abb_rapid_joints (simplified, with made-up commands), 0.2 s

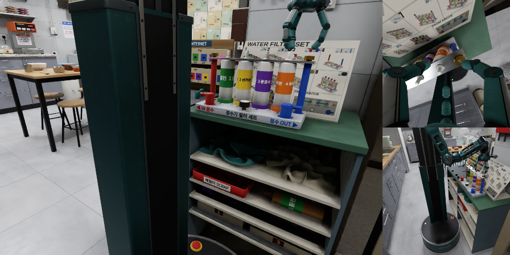R joints -78 17 101 27 -88 142, 118 431 1006, -1 0 -100, 55 -84 0, 74, tips 0 -45 153, 39 22 152, -39 23 152. Torso joints 824. Base. Camera 241 -335 983, -53 78 -35, 82 57 2
MoveAbsJ [-78.3,17.0,101.4,27.2,-87.9,141.8], v10, fine, tool0;
g_MoveTo 73.6;
Set_thumb [0.0,-45.1,152.6];
Set_index [38.8,22.4,152.5];
Set_middle [-39.3,22.7,152.4];
Set_torso [824.4];
Set_base [0.0,0.0,0.0];

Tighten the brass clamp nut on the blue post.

MoveAbsJ [-76.3,16.5,100.0,25.6,-85.2,142.6], v150, fine, tool0;
g_MoveTo 74.0;
Set_thumb [0.0,-45.4,152.6];
Set_index [38.8,23.1,152.5];
Set_middle [-39.7,22.6,152.4];
